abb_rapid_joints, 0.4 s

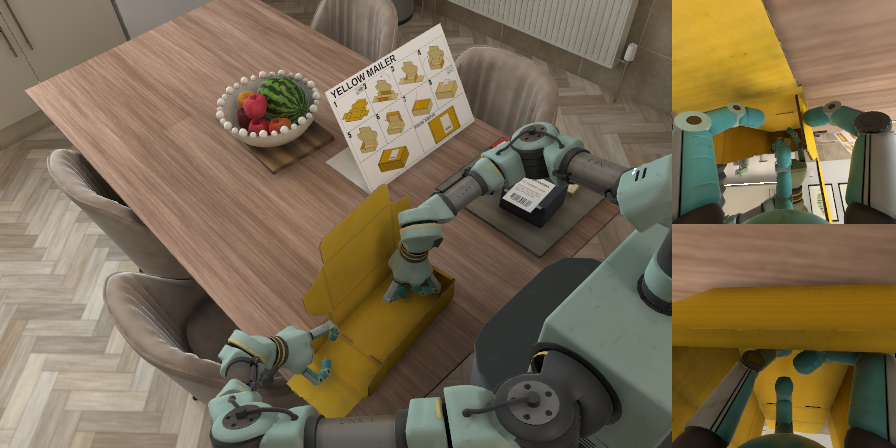R joints 74 17 -99 94 -135 84 83, 477 -7 17, 9 10 -99, -90 43 -3, 11, tips 0 3 145, 17 10 108, -16 9 108. L joints 78 50 -114 80 -50 54 0, 490 216 33, -3 -70 -72, 94 22 -26, 47, tips 0 32 133, 27 -16 133, -27 -16 133. Torso joints 361. Base. Camera -47 526 1127, 54 -38 -75, -66 -75 -9
T_ROB_R: MoveAbsJ [73.8,16.5,-99.4,94.0,-135.3,84.2,82.9], vmax, fine, tool0;
T_ROB_R: g_MoveTo 11.2;
T_ROB_R: Set_thumb [0.0,2.6,145.3];
T_ROB_R: Set_index [16.7,9.7,108.4];
T_ROB_R: Set_middle [-16.2,9.5,107.9];
T_ROB_L: MoveAbsJ [78.1,50.0,-114.2,80.2,-50.4,54.2,0.3], vmax, fine, tool0;
T_ROB_L: g_MoveTo 47.4;
T_ROB_L: Set_thumb [0.0,31.8,132.7];
T_ROB_L: Set_index [27.3,-15.7,132.6];
T_ROB_L: Set_middle [-27.4,-16.0,132.5];
Set_torso [360.7];
Set_base [0.0,0.0,0.0];

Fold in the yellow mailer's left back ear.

T_ROB_R: MoveAbsJ [72.2,16.1,-100.0,92.4,-135.9,83.0,82.8], vmax, fine, tool0;
T_ROB_R: g_MoveTo 26.3;
T_ROB_R: Set_thumb [0.0,-24.7,156.1];
T_ROB_R: Set_index [16.8,9.7,108.3];
T_ROB_R: Set_middle [-16.3,9.6,107.8];
T_ROB_L: MoveAbsJ [80.1,51.8,-119.5,95.1,-50.6,37.6,25.1], vmax, fine, tool0;
T_ROB_L: g_MoveTo 47.7;
T_ROB_L: Set_thumb [0.0,32.5,132.8];
T_ROB_L: Set_index [27.4,-15.5,132.4];
T_ROB_L: Set_middle [-27.9,-16.1,132.0];
